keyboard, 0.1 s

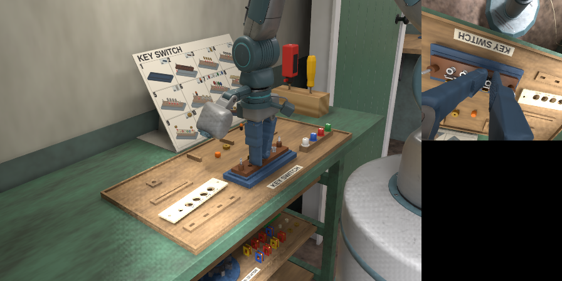R 86 391 775, 0 100 -1, -68 0 -73, 10. Camera 442, -2 40 92, 100 6 0

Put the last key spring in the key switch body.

> x3
